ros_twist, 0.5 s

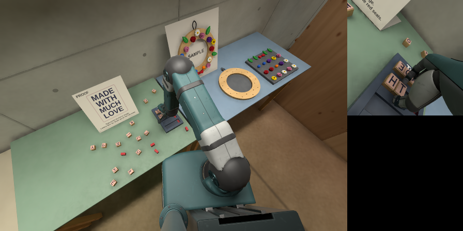R 522 196 39, 1 -8 -100, 89 46 -2, 18, tips 15 24 124, 15 68 125, 6 45 63. Base. Camera 5 168 945, 48 -4 -87, -8 -100 0

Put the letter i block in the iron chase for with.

twist: {linear: {x: -0.011, y: 0.044, z: 0.052}, angular: {x: 0.02, y: 0.05, z: 0.03}}
gripper: {position: 0.021}
thumb: {thumb_x: 0.000, thumb_y: -0.004, thumb_z: 0.000}
index: {index_x: 0.000, index_y: 0.006, index_z: 0.000}
middle: {middle_x: 0.000, middle_y: -0.002, middle_z: 0.012}
cmd_vel: {linear: {x: 0.000, y: 0.000}, angular: {z: 0.000}}
